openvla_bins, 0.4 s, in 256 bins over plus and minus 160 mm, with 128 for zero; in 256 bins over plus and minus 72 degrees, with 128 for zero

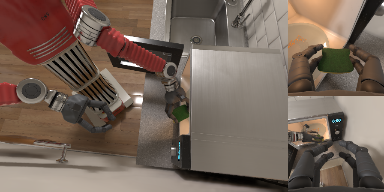R -122 89 550, 82 43 38, -34 90 -29, 14, tips 18 -15 146, 18 15 146, -18 15 147, -18 -15 146. L 182 91 769, 38 84 38, -89 44 -10, 66, tips 18 41 147, 18 -41 146, -18 -41 147, -18 41 146. Camera 867, -4 -32 -94

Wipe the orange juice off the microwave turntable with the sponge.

128 128 128 128 128 128 28 128 128 128 128 128 128 128 128 128 128 128 128 82 149 135 148 137 167 133 128 128 128 128 128 128 128 128 128 128 128 128
